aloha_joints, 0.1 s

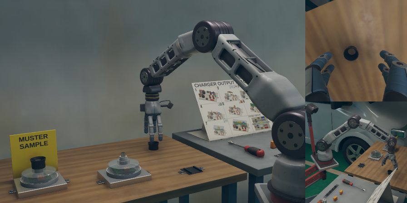R joints 48 46 74 0 60 -153, 746 -503 74, 0 0 -100, -27 96 0, 117, tips 19 -67 146, 18 66 147, -18 67 147, -18 -67 147. Torso joints 383. Base. Camera 619 946 455, 9 -98 -16, -100 -8 -2
[0.835, 0.803, 1.292, -0.003, 1.048, -2.676, 0.93, 0.019, -0.067, 0.146, 0.018, 0.066, 0.147, -0.018, 0.067, 0.147, -0.018, -0.067, 0.147, 0.383, 0.000, 0.000, 0.000]

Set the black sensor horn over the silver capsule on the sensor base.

[0.853, 0.835, 1.256, -0.003, 1.053, -2.641, 0.93, 0.019, -0.067, 0.146, 0.018, 0.067, 0.147, -0.018, 0.067, 0.147, -0.018, -0.067, 0.147, 0.383, 0.000, 0.000, 0.000]
